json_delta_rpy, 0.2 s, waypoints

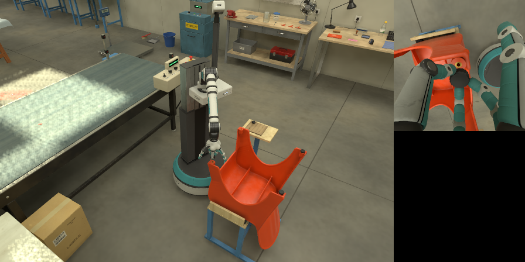R 616 -364 529, 0 0 -100, -71 70 0, 29, tips 0 -22 146, 90 -29 145, 14 19 146, -13 18 147, -88 -29 146. Base. Camera 1657 -1266 1840, -63 46 -62, 59 81 0

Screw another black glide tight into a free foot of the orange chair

{"arm": {"position": {"x": 1.8, "y": 1.5, "z": -10.5}, "grip": 0.09, "thumb": {"thumb_x": 0.0, "thumb_y": 8.3, "thumb_z": -4.1}, "index": {"index_x": 0.7, "index_y": -0.1, "index_z": -0.1}, "middle": {"middle_x": -4.3, "middle_y": -5.1, "middle_z": -3.1}, "ring": {"ring_x": 6.0, "ring_y": -8.4, "ring_z": -4.7}, "little": {"little_x": 0.1, "little_y": -0.1, "little_z": 0.1}}, "base": {"forward": 0.2, "left": -0.9, "turn_left": 0.0}}
